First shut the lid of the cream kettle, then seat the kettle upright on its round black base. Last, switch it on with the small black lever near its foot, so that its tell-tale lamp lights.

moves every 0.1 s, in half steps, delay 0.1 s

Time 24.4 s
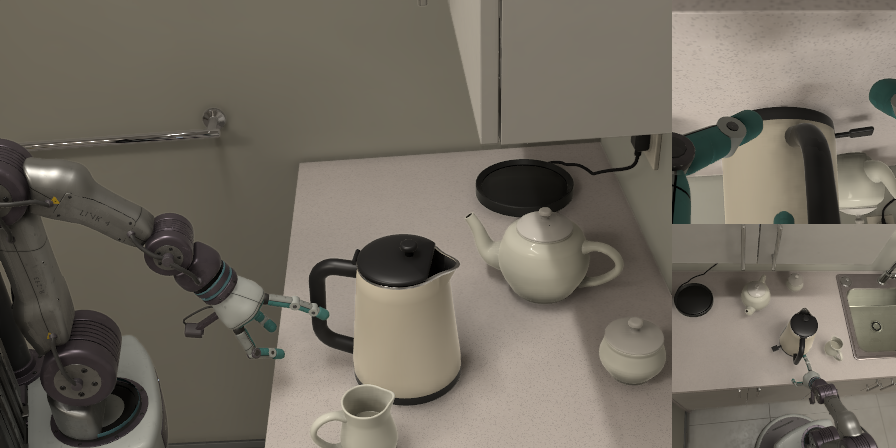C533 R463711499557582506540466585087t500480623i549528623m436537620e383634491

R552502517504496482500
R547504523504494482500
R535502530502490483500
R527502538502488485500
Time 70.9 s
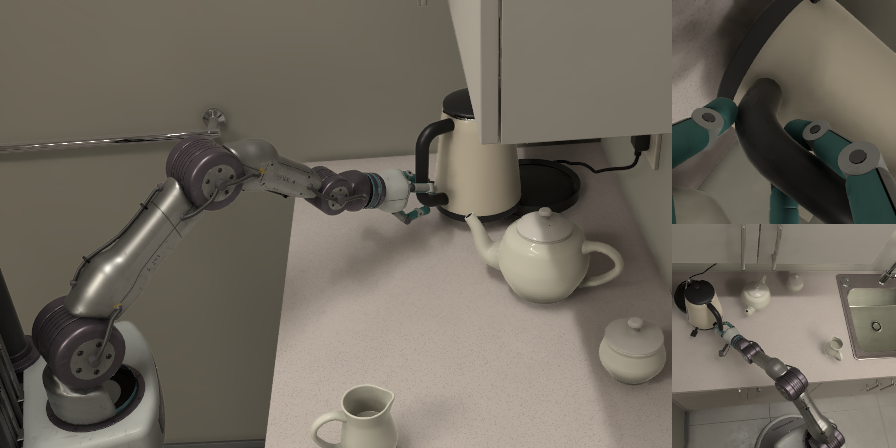C533 R524707585575539553532408523017t500465623i506504623m497502622e440656526

Rt500516497i492495496
Rt500519496i491495495
R497494495503500497500t500520496i490494495
R492490492504500493500t500520495
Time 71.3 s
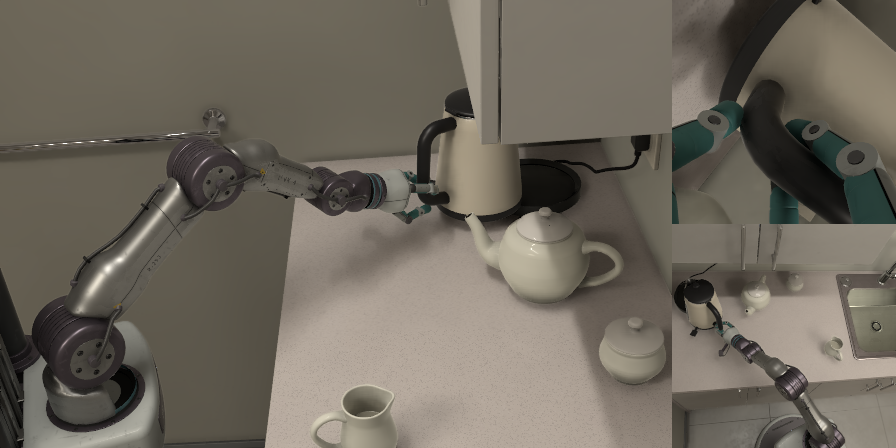C533 R524707585575539553532408523015t500469623i506503624m496502622e440656526

R489488490506500490500t500520494i489493494
R485484490508500490500
R482484488508500490500
R483484490508500490500
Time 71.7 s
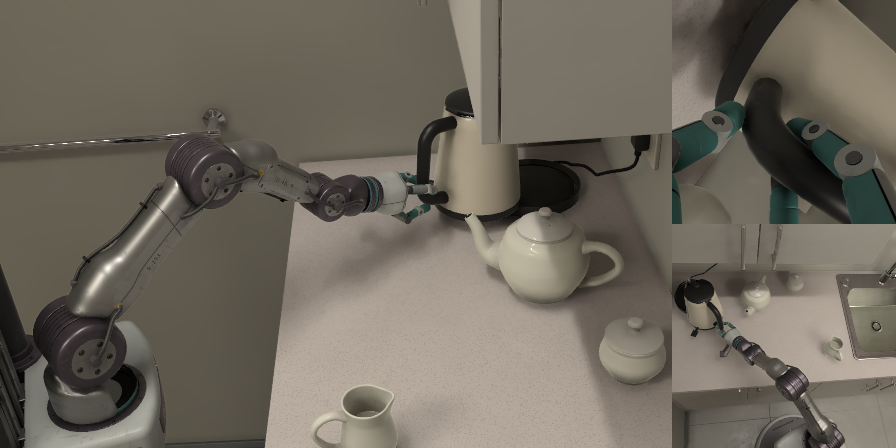C533 R522706584577534554528406520015t500470624i506504625m495503623e439654525

R485484490508500490500
R487484491510500489500
R487484491510500489500
R487486491510500489500t500500499
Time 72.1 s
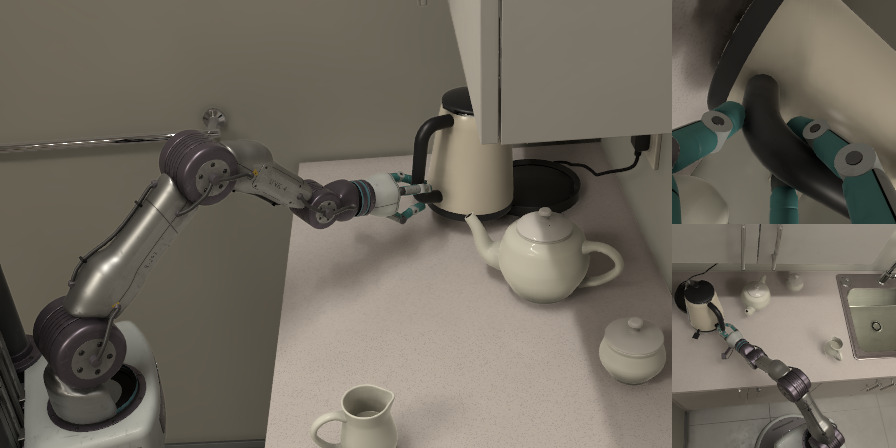C533 R520704582579527555522404516017t500470624i508504626m494503624e438652524

R490488494
Rt500502499
R495496497503500495500t500507499
R497496497t500511499
